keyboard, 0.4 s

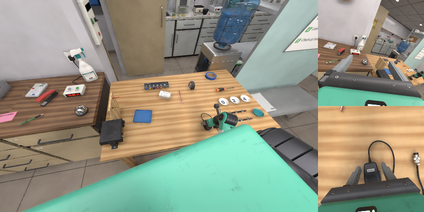R 352 698 380, -13 91 40, 95 0 30, 62. L -682 309 9, 22 7 97, 96 -21 -21, 110. Base. Head -20 53. Camera 1531, 0 80 60, 100 0 0

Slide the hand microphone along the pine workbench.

R> f9
